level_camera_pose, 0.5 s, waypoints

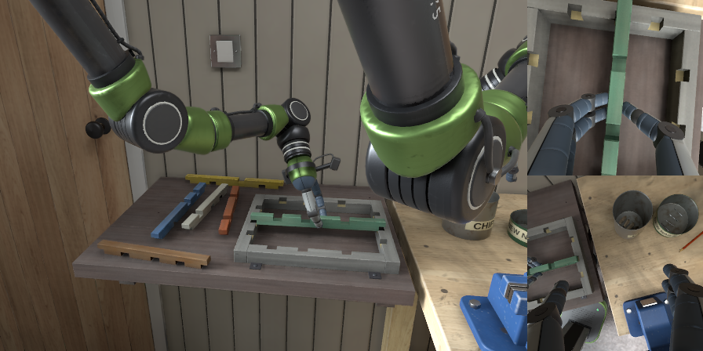R 367 252 670, 9 95 30, 95 1 -31, 126, tips 0 -75 146, 12 74 147, -12 74 147. L 120 419 782, 33 94 -7, -13 -3 -99, 13, tips 0 15 144, 12 -15 145, -12 -15 146. Base. Camera 464, 0 37 93, 100 1 0
R592563418509595530595501469126t500500500i500500500m500500500 L530605445533594493487497401013t500500500i500500500m500500500 B500500500

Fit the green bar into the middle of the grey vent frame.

R592563417 L530607446530595493487497401000t500479491i500516494m500520491
